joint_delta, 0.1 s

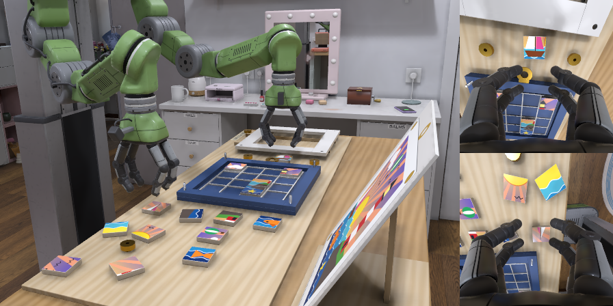R joints 28 -26 67 69 124 142 -80, 403 -363 84, 1 -1 -100, -100 5 -1, 44, tips 18 -30 147, 18 30 146, -18 30 147, -18 -30 146. L joints -18 21 30 56 129 136 -27, 572 45 82, 0 0 -100, 99 11 0, 43, tips 18 29 147, 18 -29 147, -18 -29 147, -18 30 147. Torso joints 790. Base. Camera 872 -1087 400, -36 89 -29, 93 36 -3

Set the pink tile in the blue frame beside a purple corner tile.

R508515492488507495497501t500500500i500501500m500500500r500500500 L493513490491502493510501t500500500i500499500m500499500r500501500 B490535501
